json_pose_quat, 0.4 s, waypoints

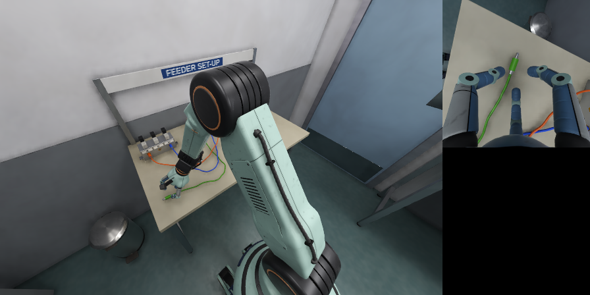R 453 151 50, 19 44 -88, 97 -20 11, 45, tips 0 -31 147, 27 15 147, -26 15 147. Base. Camera 38 163 682, 57 -41 -71, -58 -81 0
{"arm": {"position": [0.453, 0.151, 0.050], "rotation": [0.111, -0.742, -0.623, -0.223], "gripper": 0.045, "thumb": [0.000, -0.031, 0.147], "index": [0.027, 0.015, 0.147], "middle": [-0.026, 0.015, 0.147]}, "base": [0.000, 0.000, 0.000]}

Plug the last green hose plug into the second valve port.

{"arm": {"position": [0.456, 0.171, 0.019], "rotation": [0.116, -0.734, -0.631, -0.221], "gripper": 0.027, "thumb": [0.000, -0.022, 0.147], "index": [0.018, 0.011, 0.147], "middle": [-0.018, 0.010, 0.147]}}
